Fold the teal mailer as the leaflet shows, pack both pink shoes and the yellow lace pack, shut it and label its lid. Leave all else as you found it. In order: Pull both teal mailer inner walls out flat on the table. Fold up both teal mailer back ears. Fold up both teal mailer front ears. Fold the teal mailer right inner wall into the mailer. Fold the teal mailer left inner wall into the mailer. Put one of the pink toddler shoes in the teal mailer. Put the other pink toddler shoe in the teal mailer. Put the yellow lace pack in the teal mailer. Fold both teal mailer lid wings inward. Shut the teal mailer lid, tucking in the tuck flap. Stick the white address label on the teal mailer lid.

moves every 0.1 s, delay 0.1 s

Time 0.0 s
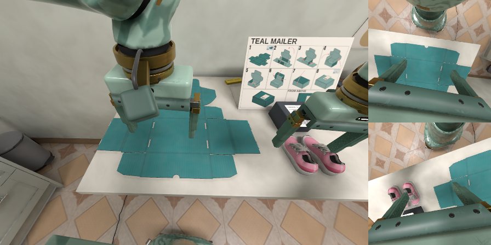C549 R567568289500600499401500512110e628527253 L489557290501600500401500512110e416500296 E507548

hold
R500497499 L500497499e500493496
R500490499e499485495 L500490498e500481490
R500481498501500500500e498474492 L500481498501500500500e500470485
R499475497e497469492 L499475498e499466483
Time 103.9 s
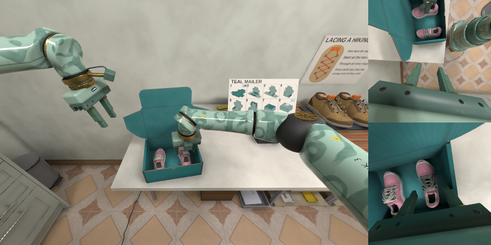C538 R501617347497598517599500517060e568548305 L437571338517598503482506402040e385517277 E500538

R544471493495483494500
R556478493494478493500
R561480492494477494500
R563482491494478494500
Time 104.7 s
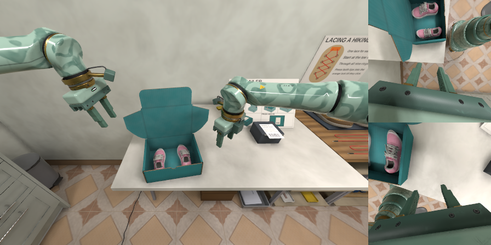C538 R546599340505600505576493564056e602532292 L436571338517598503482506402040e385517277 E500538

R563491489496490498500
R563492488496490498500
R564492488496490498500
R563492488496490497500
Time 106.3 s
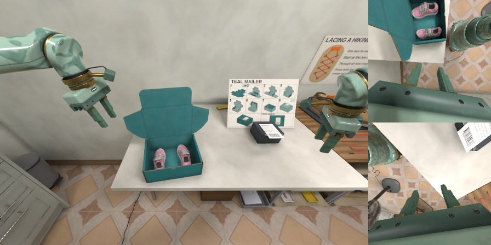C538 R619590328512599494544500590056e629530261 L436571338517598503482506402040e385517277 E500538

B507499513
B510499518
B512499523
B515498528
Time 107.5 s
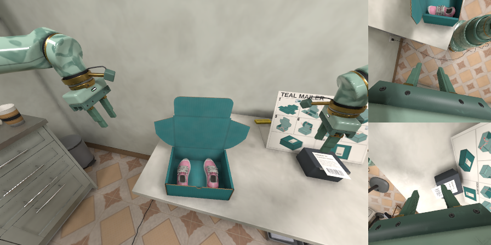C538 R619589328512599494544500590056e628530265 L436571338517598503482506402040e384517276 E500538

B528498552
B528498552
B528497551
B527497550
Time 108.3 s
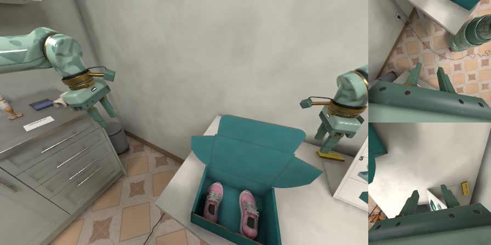C538 R619589328512599494544500590056e629530264 L437571338517598503482506402040e384517276 E500538

B519498536
B517498531
B515498527
B512499522
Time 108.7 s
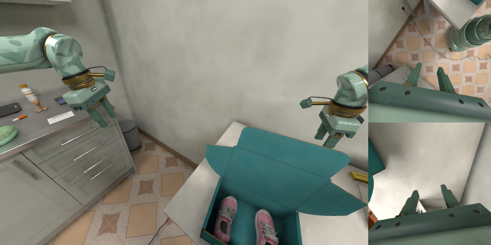C538 R619590328512599494544500590056e629530263 L436571338517598503482506402040e384517276 E500538

B509499517
B506499512
B504499507
hold
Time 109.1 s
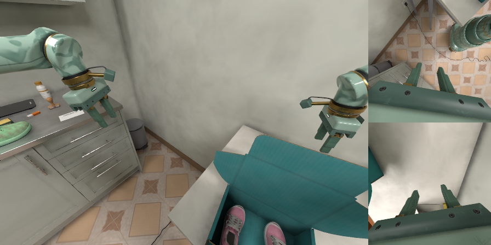C538 R619589328512599494544500590056e629530261 L436571338517598503482506402040e385517277 E500538

hold
hold
hold
R518508494499500497500
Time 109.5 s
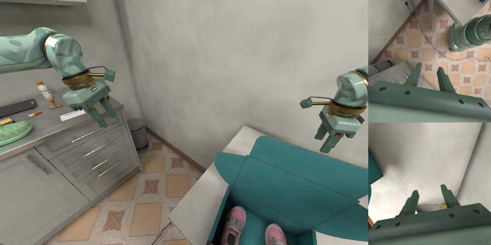C538 R619589328512599494544500590056e629530261 L436571338517598503482506402040e385517277 E500538

R536516489499500494500
R544519486498501493500e509516487
R543519487498501492500e507515488
R543519487498501492500e505510490
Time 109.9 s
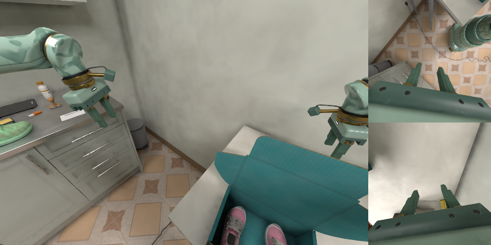C538 R633596324520598492544499590056e632535256 L436571338517598503482506402040e385517277 E500538

R543519487498500492500
R543518487499500492500
R543518487499501492500
R543518487498501492500
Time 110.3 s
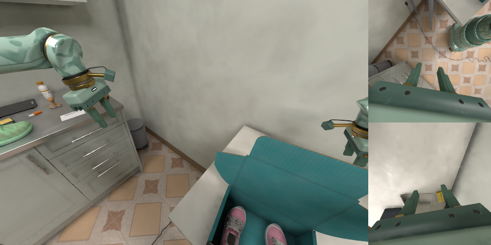C538 R651604318531595489544496590056e634539253 L436571338517598503482506402040e385517277 E500538

R542519487498500492500
R542519487499500492500
R543518487499500492500
R543518487498501493500
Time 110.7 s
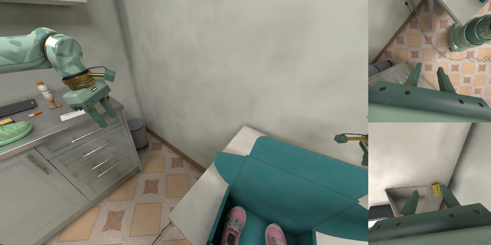C538 R670612313541590486544493589056e634542252 L436571338517598503482506402040e385517277 E500538

R540517488499501493500
R525510493500500495500
hold
R500499500
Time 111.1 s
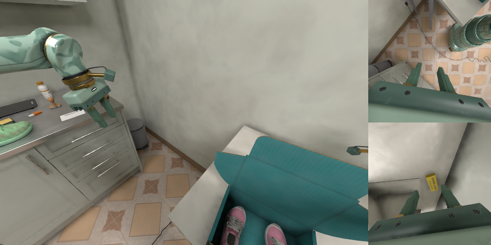C538 R683618309548587484545492589056e633544254 L436571338517598503482506402040e385517277 E500538

hold
hold
hold
R499500501
hold
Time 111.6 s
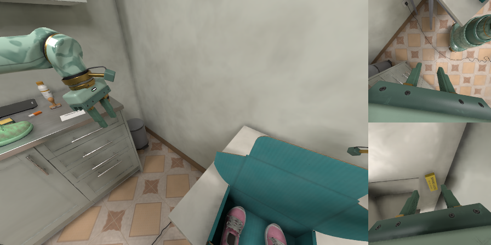C538 R683618309548586485544491589056e634544254 L436571338517598503482506402040e385517277 E500538

hold
hold
R508511498
R515522498
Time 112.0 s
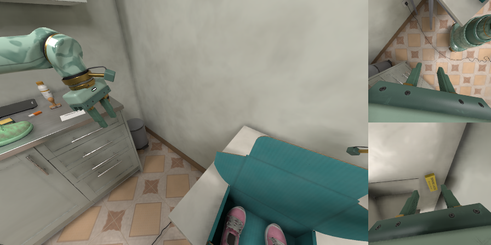C538 R683619309548586485544491589056e633545255 L436571338517598503482506402040e385517277 E500538

R518527497500499500500
R516525498
R514522497
R513521496
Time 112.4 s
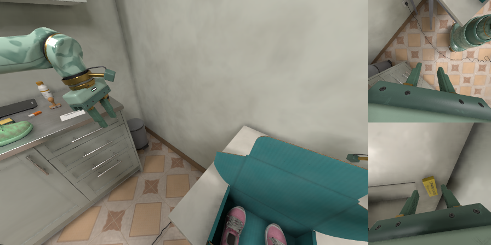C538 R690630308548586485544491590056e630551261 L436571338517598503482506402040e385517277 E500538

R512520496
R510518497
R506510498
hold
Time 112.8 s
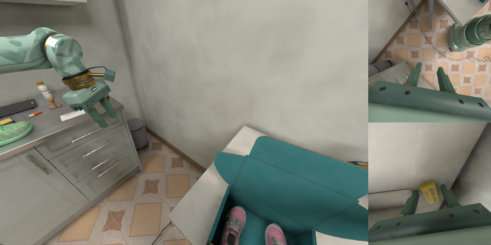C538 R695637307548586485544491589056e628558265 L437571338517598503482506402040e385517277 E500538

R502503499500500500460
R502503499500500500460
R501503500500500499461
hold
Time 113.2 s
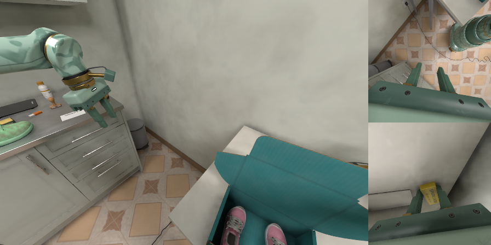C538 R695638307548586484544492589034e627558266 L437571338517598503482506402040e385517277 E500538

hold
hold
R493489503
R486475505
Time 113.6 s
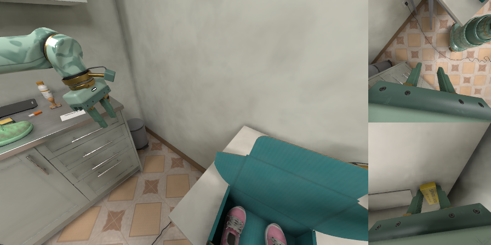C538 R695637307548586484544492589034e628556264 L437571338517598503482506402040e385517277 E500538

R481465505
R478464504500500501500e511482479
R474466506e508486482
R471470508500500501500
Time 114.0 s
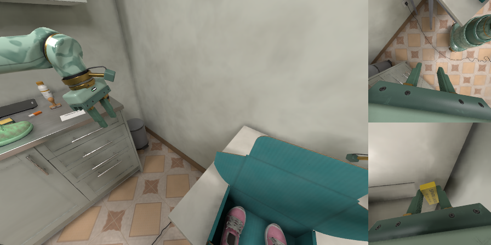C538 R687623309548586485543491590034e633547256 L437571338517598503482506402040e385517277 E500538

R464474510500499503500
R458478510500498505500
R453479511500497506500
R450480512499497506500
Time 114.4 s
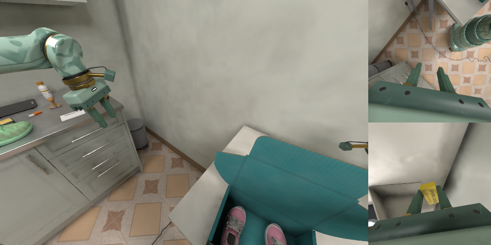C538 R671613314544589487541493591034e634543252 L436571338517598503482506402040e385517277 E500538

R449480512499497506500
R449479512500497506500
R448479512500497506500
R448479512500497506500
